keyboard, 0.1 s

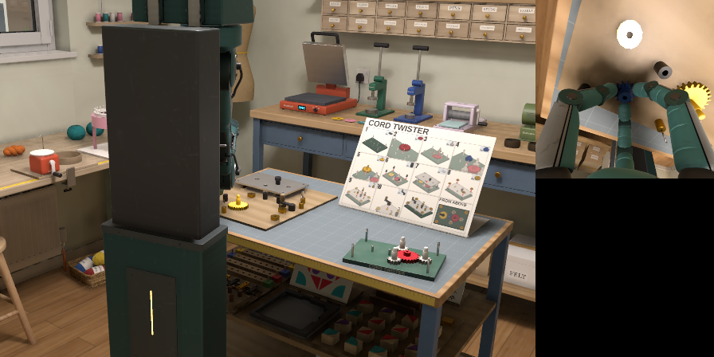R -172 619 1821, 0 100 0, 79 0 -61, 25, tips 0 -21 152, 18 11 153, -18 10 153. Base. Camera 651, 1 29 96, 100 -2 0

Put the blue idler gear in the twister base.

> x11
